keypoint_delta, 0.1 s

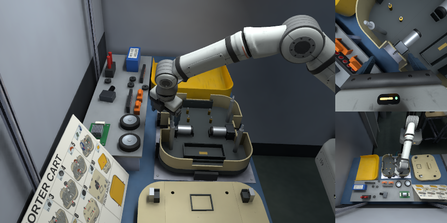R 27 651 779, 2 96 27, 77 16 -62, 96. Base. Camera 769, 4 63 78, 100 -6 0

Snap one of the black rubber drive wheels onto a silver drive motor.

R506496494441483474473508542
